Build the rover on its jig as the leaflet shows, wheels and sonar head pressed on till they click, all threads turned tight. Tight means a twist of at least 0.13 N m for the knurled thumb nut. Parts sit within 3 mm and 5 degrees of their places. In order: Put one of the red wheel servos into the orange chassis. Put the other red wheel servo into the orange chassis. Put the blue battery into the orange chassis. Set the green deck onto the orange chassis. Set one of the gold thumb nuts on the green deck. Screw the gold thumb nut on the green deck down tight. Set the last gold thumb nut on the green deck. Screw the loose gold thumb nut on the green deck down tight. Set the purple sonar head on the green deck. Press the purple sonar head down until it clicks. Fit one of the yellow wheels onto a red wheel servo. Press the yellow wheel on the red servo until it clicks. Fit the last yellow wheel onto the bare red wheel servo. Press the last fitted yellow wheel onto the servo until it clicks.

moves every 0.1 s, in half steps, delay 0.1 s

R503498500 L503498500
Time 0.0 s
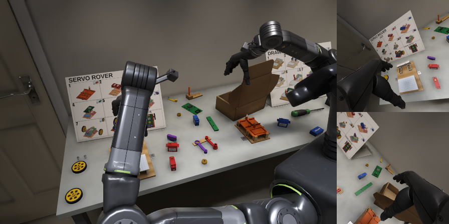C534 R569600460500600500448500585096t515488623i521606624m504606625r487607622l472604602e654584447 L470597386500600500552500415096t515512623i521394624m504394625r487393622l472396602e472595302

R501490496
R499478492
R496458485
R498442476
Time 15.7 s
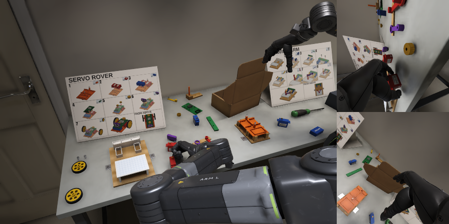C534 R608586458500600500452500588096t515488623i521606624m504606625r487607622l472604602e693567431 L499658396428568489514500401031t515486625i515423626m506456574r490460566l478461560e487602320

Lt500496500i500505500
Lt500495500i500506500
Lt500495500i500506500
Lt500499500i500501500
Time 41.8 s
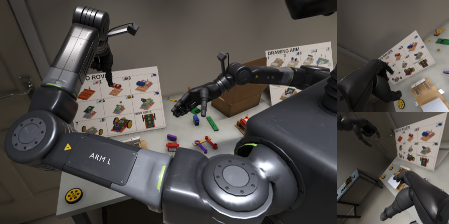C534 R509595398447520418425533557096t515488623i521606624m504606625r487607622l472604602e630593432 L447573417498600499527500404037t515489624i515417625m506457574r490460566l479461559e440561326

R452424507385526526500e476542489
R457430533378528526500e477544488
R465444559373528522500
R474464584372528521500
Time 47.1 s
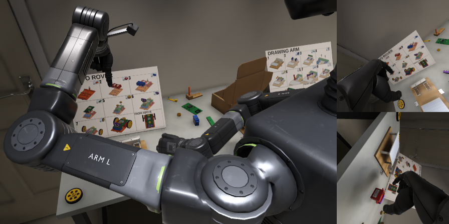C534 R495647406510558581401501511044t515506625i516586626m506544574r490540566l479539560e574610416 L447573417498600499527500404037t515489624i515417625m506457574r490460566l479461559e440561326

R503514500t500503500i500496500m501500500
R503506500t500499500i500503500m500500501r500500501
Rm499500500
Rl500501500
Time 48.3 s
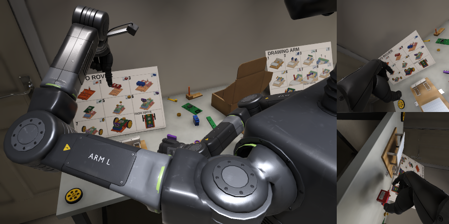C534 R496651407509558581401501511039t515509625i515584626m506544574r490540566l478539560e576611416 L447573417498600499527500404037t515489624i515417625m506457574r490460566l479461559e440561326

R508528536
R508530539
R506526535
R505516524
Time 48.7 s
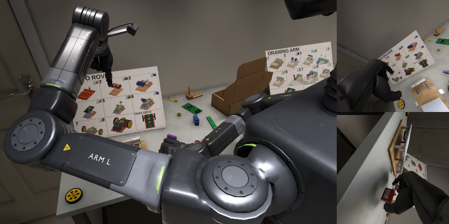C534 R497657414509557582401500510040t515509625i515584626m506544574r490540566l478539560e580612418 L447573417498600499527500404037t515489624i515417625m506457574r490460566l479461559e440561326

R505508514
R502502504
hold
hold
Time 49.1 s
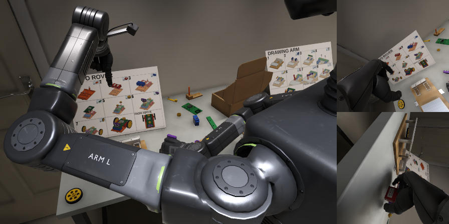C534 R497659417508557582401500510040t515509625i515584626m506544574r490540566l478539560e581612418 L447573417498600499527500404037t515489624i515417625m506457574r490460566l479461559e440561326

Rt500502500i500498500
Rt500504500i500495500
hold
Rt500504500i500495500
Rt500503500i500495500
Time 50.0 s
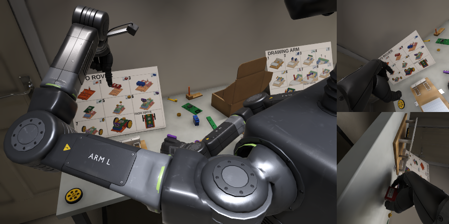C534 R497659417508557582401500510026t515518625i516573626m506543574r490540566l478539560e581612418 L447573417498600499527500404037t515489624i515417625m506457574r490460566l479461559e440561326

Rt500505500i500494500
Rt500503499i500496499
Rt500510498i500490497m500500498r500500498l501500498
Rt501516497i502484496m501500497r500500497
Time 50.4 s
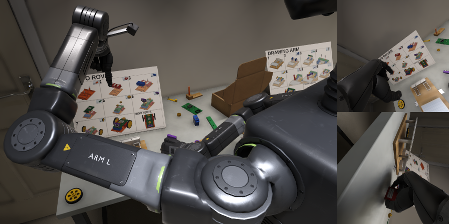C534 R497659417508557582401500510023t515519624i515570625m506544574r490540566l478539559e581612418 L447573417498600499527500404037t515489624i515417625m506457574r490460566l479461559e440561326

Rt501518496i502483496m501500497r500500497l501500497
Rt501519496m500500497r500500497
Ri502483495m500500497r500500497l501500498
Rm500500497r500500497l501500498
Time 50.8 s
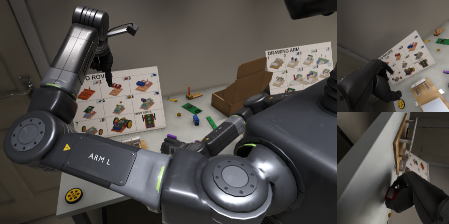C534 R497659417508557582401500510022t515520624i516570625m506544569r490540562l479539556e581612418 L447573417498600499527500404037t515489624i515417625m506457574r490460566l479461559e440561326

Rm500500497r500500497l500500498
hold
Rm500500497r500501497l500500498
R503494500
R503488500m500500497r500501498l500501498e496490505
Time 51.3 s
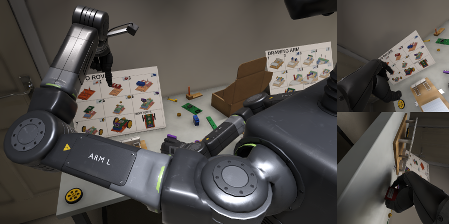C534 R497659417508557582401500510022t515520624i516570625m506544566r490540559l479540553e581612418 L447573417498600499527500404037t515489624i515417625m506457574r490460566l479461559e440561326

R506472502499502502500e500484510
R513454502496504502500m500501498r499501499l500501499e507480518
R528436509488508503500e522478524
R547420518479516504500e536472532
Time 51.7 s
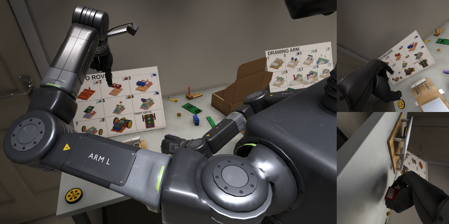C534 R498653417509559580401500512022t515520624i516570625m506544563r490541557l478541552e583608421 L447573417498600499527500404037t515489624i515417625m506457574r490460566l479461559e440561326

R565410527471524508500r500501499l500501499e552470537
R580410530464528511500e565474537
R592416534460532513500e580478533
R598430536458534513500e591484526
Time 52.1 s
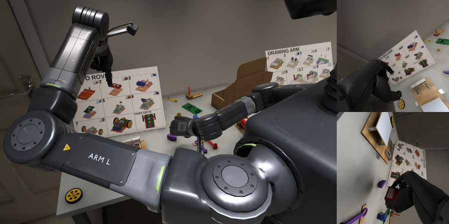C534 R512636422517576563404498528023t515520624i516570625m506545563r490542556l478542551e596603429 L447573417498600499527500404037t515489624i515417625m506457574r490460566l479461559e440561326

R607448541454536518500e611490516
R615470544453540522500e631496506
R622484547454542528500
R623492546456542532500
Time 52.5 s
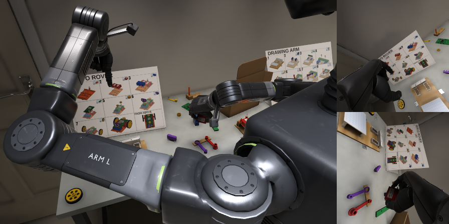C534 R534628430517594531415498553023t515520624i516570625m506545563r490542556l478542551e622601430 L447573417498600499527500404037t515489624i515417625m506457574r490460566l479461559e440561326

R626496545458540536500
R626498545459540537500
R627504544463542539500
R626512542466542542500
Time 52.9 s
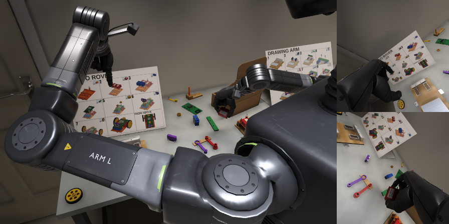C534 R558627438496600499434498575023t515520624i516570625m506545563r490542556l478542551e659593418 L447573418498600499527500404037t515489624i515417625m506457574r490460566l479461559e440561326

R624522541472540544500
R617530538476538545500
R606536535480536543500
R591538529484530538500e524412458
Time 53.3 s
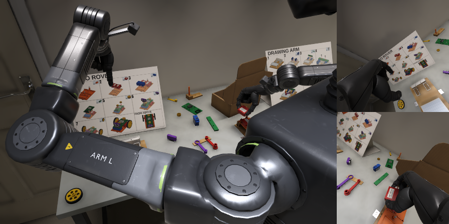C534 R582633446464592485458499591023t515520624i516570625m506545563r490542556l478542551e680563402 L447573417498600499527500404037t515489624i515417625m506457574r490460566l479461559e440561326

R572536521488522529500
R546530512491514518500
R522522504496508509500
R507514500
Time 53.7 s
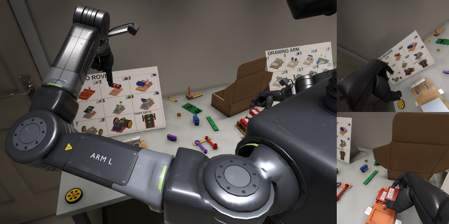C534 R594640450446582484472500596023t515520624i516570625m506545563r490542556l478542551e682559398 L447573418498600499527500404037t515489624i515417625m506457574r490460566l479461559e440561326

R498506499
hold
hold
hold
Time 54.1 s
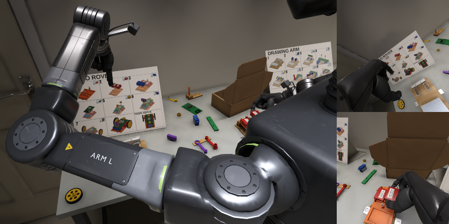C534 R595641450445582484473500596023t515520624i516570625m506545563r490542556l478542551e682560398 L447573418498600499527500404037t515489624i515417625m506457574r490460566l479461559e440561326

Rt503518496r500501500
hold
hold
hold
hold
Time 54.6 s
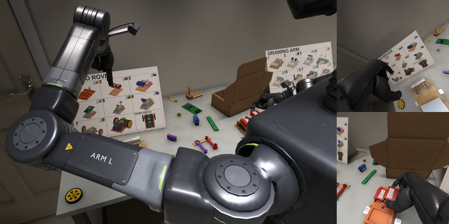C534 R594641450445582484473500596023t516520624i516570625m506545563r490543556l478542551e682560398 L447573418498600499527500404037t515489624i515417625m506457574r490460566l479461559e440561326

hold
R497498498
hold
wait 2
R496504499497498490500
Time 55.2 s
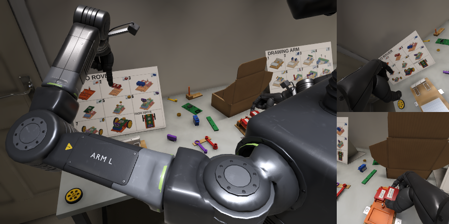C534 R594642450445582484473500596023t516520624i516570625m506545563r490543556l478542551e682560398 L447573418498600499527500404037t515489624i515417625m506457574r490460566l479461559e440561326

R494510501496498482500
R492516501494498478500
R492514501494498478500t501518496
R496512499496498485500
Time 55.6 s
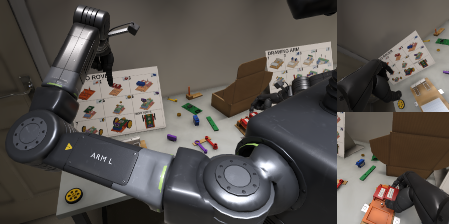C534 R593645451457588481472507596023t516520624i516570625m506545563r490543556l478542551e680563401 L447573418498600499527500404037t515489624i515417625m506457574r490460566l479461559e440561326

R498510499
R500508497
R500506497
R498504499
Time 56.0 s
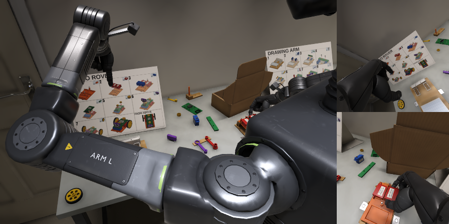C534 R593647451459589480471508595023t516520624i516570625m506545563r490543556l478542551e680565402 L447573418498600499527500404037t515489624i515417625m506457574r490460566l479461559e440561326

hold
R496500499
R494500501
R494498501
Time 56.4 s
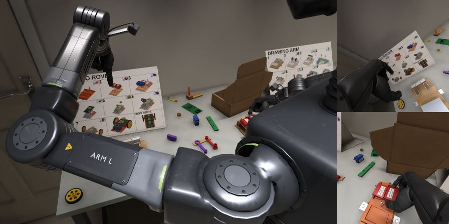C534 R593648451459589480472508596023t516520624i516570625m506545563r490543556l478542551e680566402 L447573418498600499527500404037t515489624i515417625m506457574r490460566l479461559e440561326

R494498501
R497500500504500508500
R500502500507500518500t500518496
R503504500509500522500
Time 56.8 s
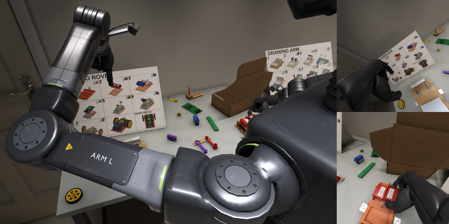C534 R593648451455587482471505596023t515519624i515569625m506545563r490543556l478542551e680566402 L447573417498600499527500404037t515489624i515417625m506457574r490460566l479461559e440561326

R504504498507500518500
R502504497503500510500i502485496
R500504497
R500504497
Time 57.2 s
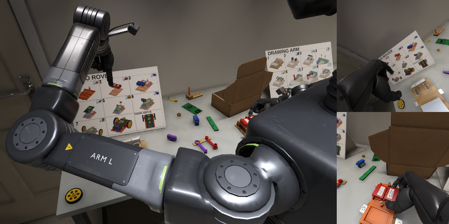C534 R593649451448584484471500596023t515519624i516569625m506545563r490543556l478542551e680565401 L447573417498600499527500404037t515489624i515417625m506457574r490460566l479461559e440561326

R501502496
R501502496
hold
hold
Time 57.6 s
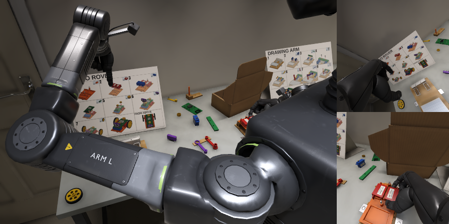C534 R593650451448584484471500596023t515519624i516569625m506545563r490543556l478542551e680565401 L447573417498600499527500404037t515489624i515417625m506457574r490460566l479461559e440561326

R500502497t501515497i501488497
Rt500505499i500496499
Rt500499500i500501500
Rt500499500i500501500
Rt500498500i500502500
Rt500498500i500502500
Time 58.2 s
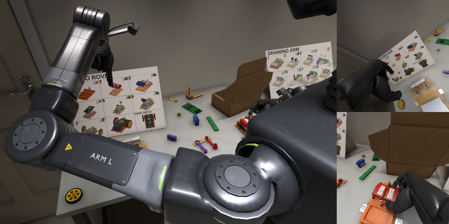C534 R593650451448584484471500596026t515517624i516571625m506545563r490543556l478542551e680565401 L447573417498600499527500404037t515489624i515417625m506457574r490460566l479461559e440561326

Rt500494500i500507500m500500502r500499501l500499501
Rt500493500i500511500m500499506r500500503
Rt500496500i499512500r500498506l501498505
R498498499t500499500i499505500m500500506r500499503l501499504
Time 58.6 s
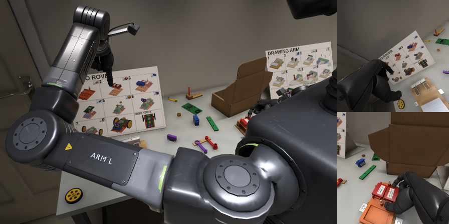C534 R594650451448584484471500596036t515511624i516580625m506544566r490543558l478541552e680566401 L447573418498600499527500404037t515489624i515417625m506457574r490460566l479461559e440561326

Rt500501500i500500501m500500506r500497504
R501494498r500498504l501499503
R504488501t500501500m500500503
R507476500i500499500l500499502
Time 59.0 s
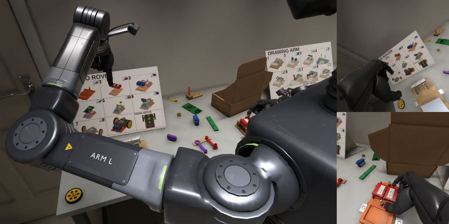C534 R594650451448584484471500596036t515512624i515582626m506544573r490539564l479539557e680565401 L447573418498600499527500404037t515489624i515417625m506457574r490460566l479461559e440561326

R507466500t500499500i500502499r500501501l500500502
R507456500r500501501
R507454500
R504462501t500499500
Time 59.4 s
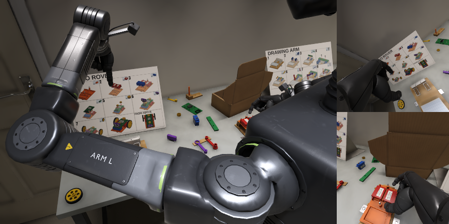C534 R595643451448584484471500596038t515511624i515583625m506544574r490540566l479539559e681557399 L447573418498600499527500404037t515489624i515417625m506457574r490460566l479461559e440561326

R501470498
hold
R498492499
hold
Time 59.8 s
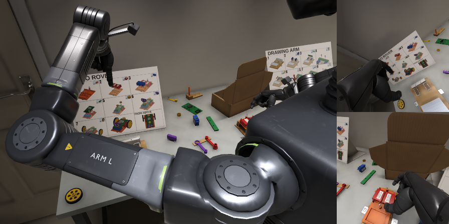C534 R596638451448584484471500596038t515510624i515584625m506544574r490540566l479539559e681554399 L447573417498600499527500404037t515489624i515417625m506457574r490460566l479461559e440561326

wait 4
Rt500499500i500501501m500500501
Rt500494501i501507502m499501512
Rt500487501i505514501m498514535
Rt500482499i506515499m499537546
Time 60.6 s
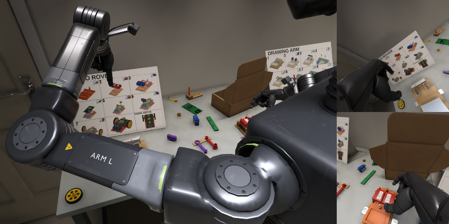C534 R596638451448584484471500596045t515507625i516589627m506543582r490540566l479539559e680554399 L447573418498600499527500404037t515489624i515417625m506457574r490460566l479461559e440561326

Rt500484498i507514498m501557536
Rm502542517
Rm501526502
Rm500511499
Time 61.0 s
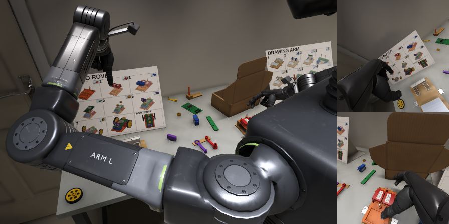C534 R596638451448584484471500596096t515488623i524605624m506598627r490540566l479539559e680554399 L447573418498600499527500404037t515489624i515417625m506457574r490460566l479461559e440561326

Rm500507499
R505496496500496500500t500505501i500492501m500494499
R515492494502488497500t500511501i500486501m500489500
R530486493505478494500t500513501i500487500m500488500
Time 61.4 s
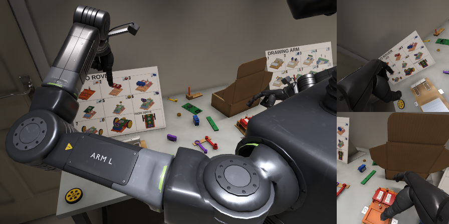C534 R597638451448584483469500595095t515491624i524600625m506601625r490540566l479539559e679550400 L447573418498600499527500404037t515489624i515417625m506457574r490460566l479461559e440561326

R541480489507468490500t500504501i499500500m500499500e450402523
R552474484507456488500t500501500i500499500m500499500e436398525
R566474479509444484500t500502500i500499500e434408521
R575476477512438484500t500508500i500494500m500495500r500500499
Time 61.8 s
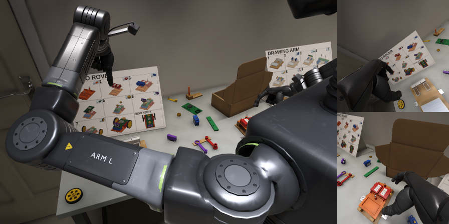C534 R606634449460588476446499584080t515499625i523593625m506595625r490540566l479539559e668530404 L447573418498600499527500404037t515489624i515417625m506457574r490460566l479461559e440561326

R579482475514436485500t500513501i500493501m500493500r500500497l500500498
R579488475515436486500t500501500i500499500m500497500r500500501l500500501
R582494474517436488500l500500501
R582496474518436489500r500500502
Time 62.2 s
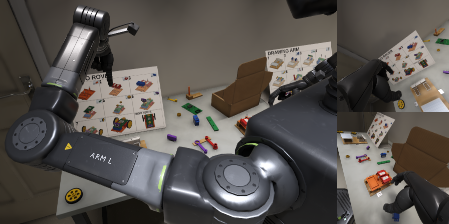C534 R623632444481594473415498552067t515507625i524588626m506590625r490540565l479539559e663524404 L447573418498600499527500404037t515489624i515417625m506457574r490460566l479461559e440561326

R581496473519438492500
R582500472519438494500
R582510472520436497500
R582522472521436498500
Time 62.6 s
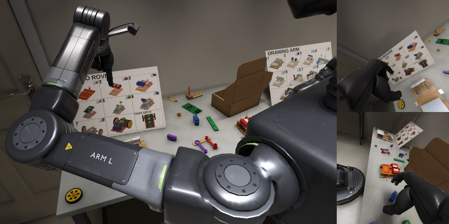C534 R641632439497598481401499510072t515503625i524590625m506590625r490540566l478539560e666526403 L447573418498600499527500404037t515489624i515417625m506457574r490460566l479461559e440561326

R581536473520438500500
R575546474519442502500
R564548478516450502500
R549544482512462501500
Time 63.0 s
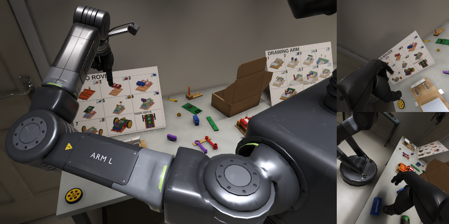C534 R658640435501600495405499468072t515503625i524590625m506590625r490540566l479539560e671534402 L447573418498600499527500404037t515489624i515417625m506457574r490460566l479461559e440561326

R531534489507476500500
R515524494504488501500
R504512498
R500506497
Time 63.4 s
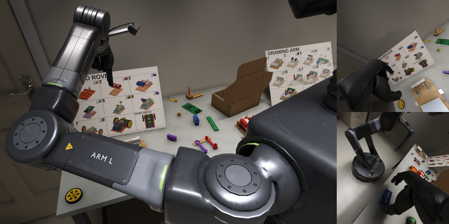C534 R664647433500600500411500454072t515503625i524590625m506590625r490540566l479539560e673539403 L447573417498600499527500404037t515489624i515417625m506457574r490460566l479461559e440561326

hold
hold
hold
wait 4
R496504502500498500500
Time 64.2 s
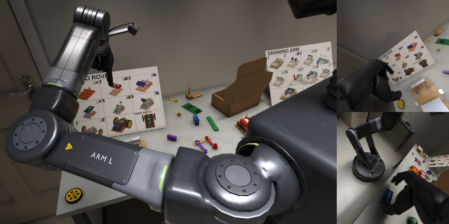C534 R664648433500600500411500454072t515503625i524590625m506590625r490540566l479539560e674539403 L447573417498600499527500404037t515489624i515417625m506457574r490460566l479461559e440561326

R495514506
R493528510
R490534513500498500500
R493536510
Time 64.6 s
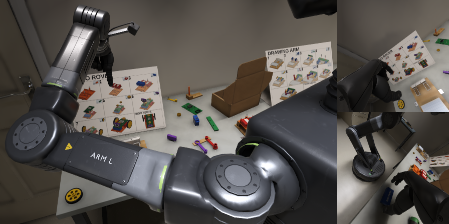C534 R662653435500600500412500453072t515503625i524590625m506590625r490540566l479539560e675545404 L447573417498600499527500404037t515489624i515417625m506457574r490460566l479461559e440561326

R495530506
R497522500
R497512500
R498504499
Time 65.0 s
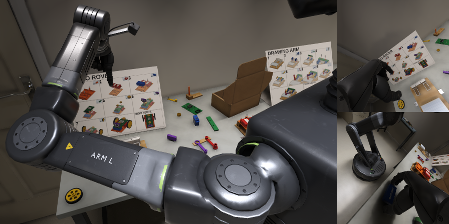C534 R662658436500600500412500452072t515503625i524590625m506590625r490540566l479539560e676550405 L447573418498600499527500404037t515489624i515417625m506457574r490460566l479461559e440561326

hold
hold
Rt500503500i500495500m500495500
hold
Rt500503500i500495500m500495500
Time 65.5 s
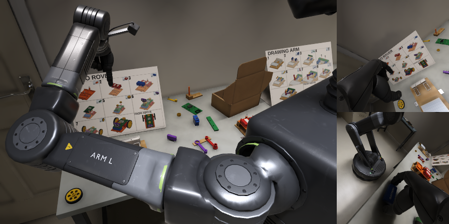C534 R662658436500600500412500452066t515505625i524586625m506587625r490540566l479539560e676551405 L447573417498600499527500404037t515489624i515417625m506457574r490460566l479461559e440561326

Rt500503500i500495500m500495500
Rt500503500i500495500m500495500
Rt500503500i500495500m500495500
Rt500503500i500495500m500495500
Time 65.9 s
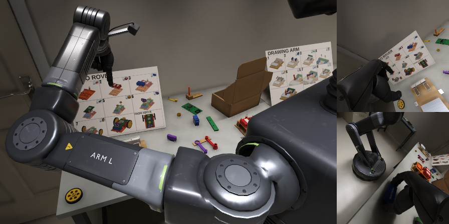C534 R662658436500600500412500452058t515508625i523580625m506581625r490540566l479539560e676551405 L447573417498600499527500404037t515489624i515417625m506457574r490460566l479461559e440561326

Rt500503500i500495500m500495500
Rt500504500i500495500m500495500
Rt500499500i500499500m501500500
Rt500508499i500497499m500497499r500500499l500500499
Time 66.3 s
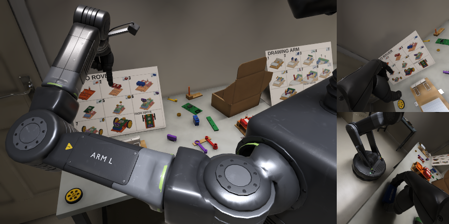C534 R662658436500600500412500452053t515509625i524577626m506577626r490540566l479539560e676551405 L447573417498600499527500404037t515489624i515417625m506457574r490460566l479461559e440561326

Rt501517498i499493499m500493498r500500497l501500497
Rt501523497i499490498m499490497
Rr500500497l501501497
Rt501523497i499487498m500487497r500500497l501501497
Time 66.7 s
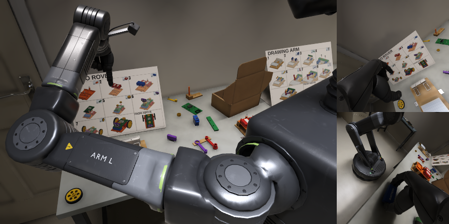C534 R662658436500600500412500452050t515512624i523576625m506577625r490540563l479539557e676551405 L447573418498600499527500404037t515489624i515417625m506457574r490460566l479461559e440561326

Rm500488497r500500497
Rr500500497l500500498
hold
Rr500501497l500500498
R498496499
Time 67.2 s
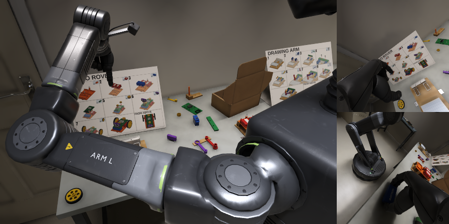C534 R662658436500600500412500452050t515511624i523576625m506576625r491540559l479540554e676551405 L447573418498600499527500404037t515489624i515417625m506457574r490460566l479461559e440561326

R498490499
R498482499r499501498l500501499
R494464498
R484444498
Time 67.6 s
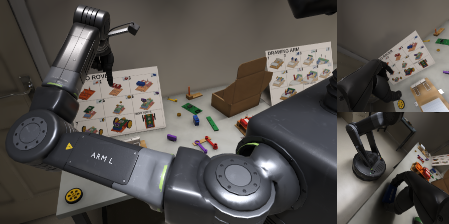C534 R662656436500600500412500452050t515511624i523576625m506576625r490541557l479540552e675548404 L447573418498600499527500404037t515489624i515417625m506457574r490460566l479461559e440561326

R470424497501502498500r500502499l500501499
R455412496500504500500e469418491
R440406497500506500500
R424410498500508500500
